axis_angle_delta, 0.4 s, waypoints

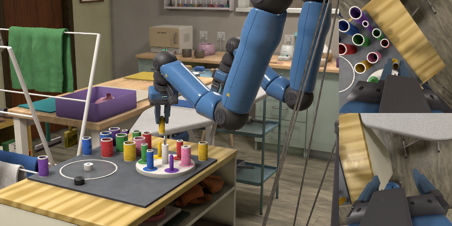R 474 -313 143, 35 0 -94, -1 -100 0, 94. L 532 8 133, 23 -26 -94, -76 -64 0, 21. Base. Camera -384 1543 604, 48 -84 -24, -87 -50 -1

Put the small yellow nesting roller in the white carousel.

right position: 0.0 0.0 0.0
left position: -2.9 6.5 1.6; gripper: 1.8
base: 0.0 0.0 0.0
